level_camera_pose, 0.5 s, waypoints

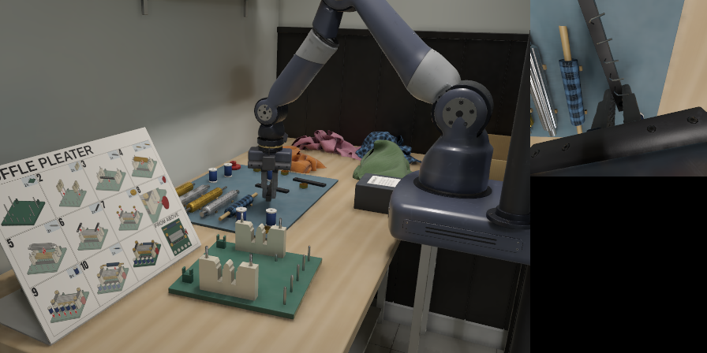R 20 446 1242, 0 100 0, 99 0 -10, 13. Base. Camera 510, 1 31 95, 100 -2 0
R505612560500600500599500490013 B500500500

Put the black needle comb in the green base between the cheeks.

R506603545500600500584500554000
